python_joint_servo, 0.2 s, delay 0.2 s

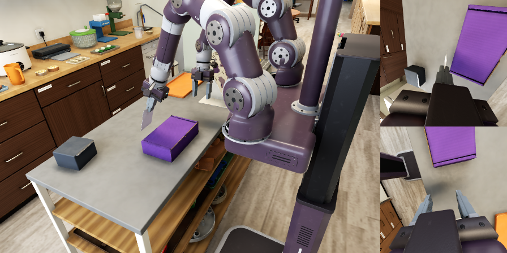R joints 8 24 31 101 21 28 -118, 415 -198 161, -1 17 -98, 100 2 0, 60. L joints -21 28 26 96 -48 13 -21, 516 54 190, 40 3 -91, -91 -5 -40, 0. Torso joints 839. Base. Camera -118 748 673, 46 -71 -53, -86 -51 -5
right.servo_j([0.132, 0.412, 0.534, 1.762, 0.373, 0.490, -2.056])
right.gripper.move(0.060)
left.servo_j([-0.366, 0.482, 0.452, 1.671, -0.838, 0.229, -0.361])
left.gripper.move(0.000)
torso.move(0.839)
base.move(0.000, 0.000, 0.000)

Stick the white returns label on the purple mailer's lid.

right.servo_j([0.132, 0.413, 0.534, 1.760, 0.373, 0.491, -2.055])
left.servo_j([-0.495, 0.381, 0.603, 1.648, -0.949, 0.243, -0.154])
